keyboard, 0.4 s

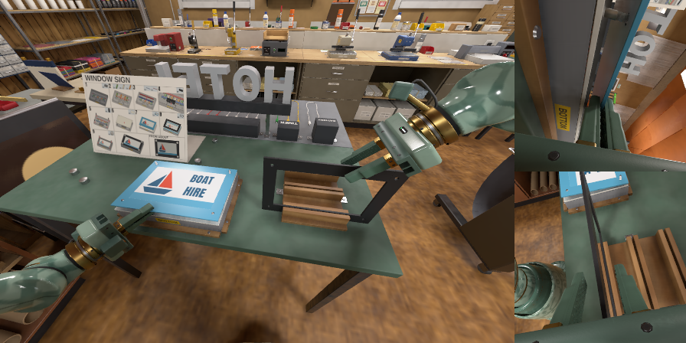R 197 248 264, -64 76 10, 15 0 99, 36. L -286 387 254, 60 4 80, 1 -100 5, 3. Base. Head 0 44. Camera 449, 0 70 72, 100 0 0

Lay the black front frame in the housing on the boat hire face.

R> f5 L> x3
